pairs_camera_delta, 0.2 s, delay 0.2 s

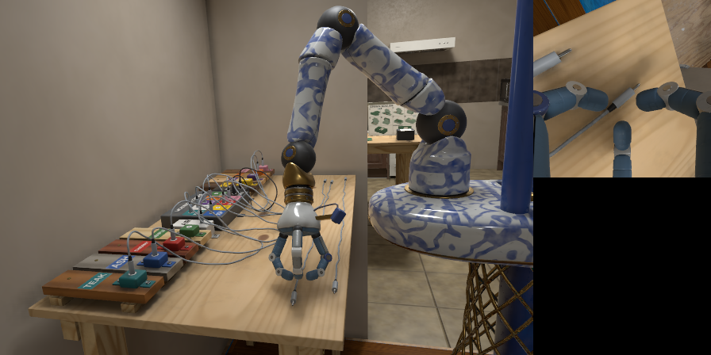R 63 197 717, -2 95 -31, -93 -13 -34, 30, tips 0 -23 133, 20 11 133, -20 12 133. Base. Camera 395, -6 -97 -23

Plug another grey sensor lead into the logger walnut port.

position x=+2 y=+3 z=-1 rotation rx=-1.1 ry=+0.3 rz=-0.1 grip=-1 thumb thumb_x=+0 thumb_y=+0 thumb_z=+0 index index_x=+0 index_y=+0 index_z=+0 middle middle_x=+0 middle_y=+0 middle_z=+0 | base forward=+0 left=+0 turn_left=+0.0
